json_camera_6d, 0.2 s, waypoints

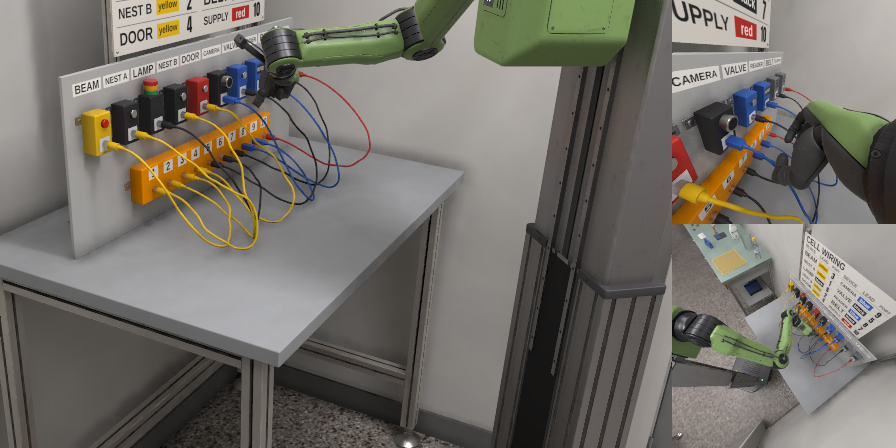R -155 -262 1719, -42 65 64, 40 -50 77, 10, tips 18 29 106, 18 65 107, 6 44 74, -10 40 66. Base. Camera 676, 6 -92 -40
{"arm": {"position": [-0.155, -0.262, 1.719], "rotation": [-0.817, -0.574, 0.049, 0.398, -0.502, 0.767], "gripper": 0.010, "thumb": [0.018, 0.029, 0.106], "index": [0.018, 0.065, 0.107], "middle": [0.006, 0.044, 0.074], "ring": [-0.010, 0.040, 0.066]}, "base": [0.000, 0.000, 0.000]}

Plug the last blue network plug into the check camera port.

{"arm": {"position": [-0.101, -0.237, 1.716], "rotation": [-0.881, -0.473, 0.020, 0.324, -0.571, 0.754], "gripper": 0.027, "thumb": [0.015, 0.017, 0.107], "index": [0.016, 0.077, 0.107], "middle": [0.007, 0.044, 0.074], "ring": [-0.010, 0.040, 0.066]}, "base": [0.000, 0.000, 0.000]}
